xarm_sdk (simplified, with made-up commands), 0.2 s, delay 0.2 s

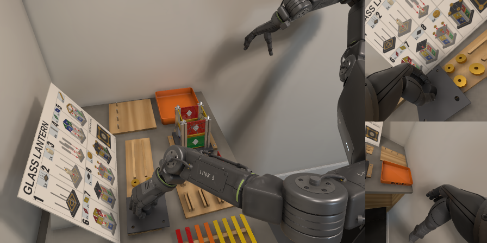R 400 -308 251, 0 0 -100, 95 -32 0, 81, tips 13 -10 103, 18 89 104, 3 90 105, -11 90 102, -24 88 86. L 651 306 45, 1 1 -100, -90 -43 -2, 21, tips 13 -22 105, 18 -55 106, 3 -56 106, -10 -48 102, -23 -50 92. Base. Camera 450 692 695, 19 -75 -64, -97 -23 -1
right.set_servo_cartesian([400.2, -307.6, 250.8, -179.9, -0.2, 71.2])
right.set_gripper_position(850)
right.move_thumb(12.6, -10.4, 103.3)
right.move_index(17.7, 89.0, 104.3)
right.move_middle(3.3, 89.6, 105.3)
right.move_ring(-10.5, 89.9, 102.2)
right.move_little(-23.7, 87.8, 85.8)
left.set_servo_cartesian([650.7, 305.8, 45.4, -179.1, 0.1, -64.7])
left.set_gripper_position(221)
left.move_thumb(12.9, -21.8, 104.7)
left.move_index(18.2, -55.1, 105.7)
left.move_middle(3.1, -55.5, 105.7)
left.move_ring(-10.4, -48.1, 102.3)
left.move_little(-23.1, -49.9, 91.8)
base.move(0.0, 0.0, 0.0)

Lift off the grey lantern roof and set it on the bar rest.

right.set_servo_cartesian([399.9, -307.7, 250.8, -179.9, -0.3, 71.2])
left.set_servo_cartesian([650.6, 305.8, 46.1, -179.1, 0.1, -64.7])
left.set_gripper_position(282)
left.move_thumb(12.8, -18.3, 104.7)
left.move_index(18.5, -57.6, 105.7)
left.move_middle(2.9, -59.6, 105.9)
left.move_ring(-10.4, -51.2, 102.3)
left.move_little(-23.1, -53.0, 91.8)
base.move(0.1, 0.1, 0.0)
